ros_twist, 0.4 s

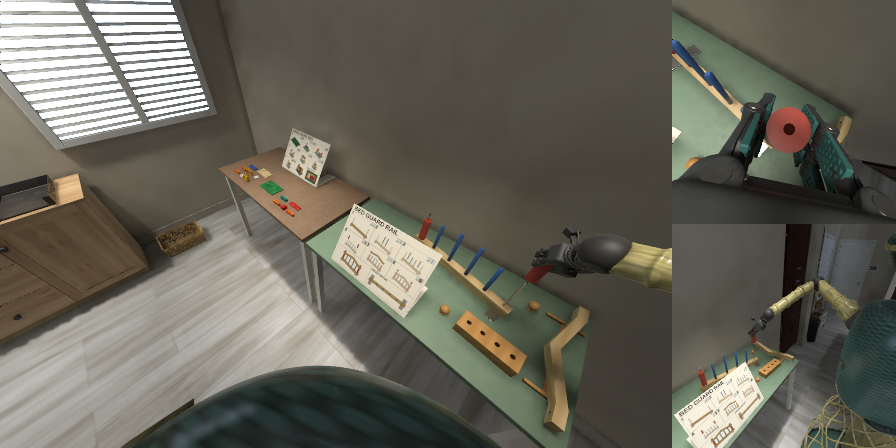R 768 -442 318, 60 -11 -79, -19 -98 0, 32. Base. Camera 128 28 883, 69 26 -68, 35 -94 0

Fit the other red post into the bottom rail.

twist: {linear: {x: 0.004, y: -0.002, z: -0.021}, angular: {x: 0.00, y: 0.01, z: -0.01}}
gripper: {position: 0.000}
cmd_vel: {linear: {x: 0.000, y: 0.000}, angular: {z: 0.000}}
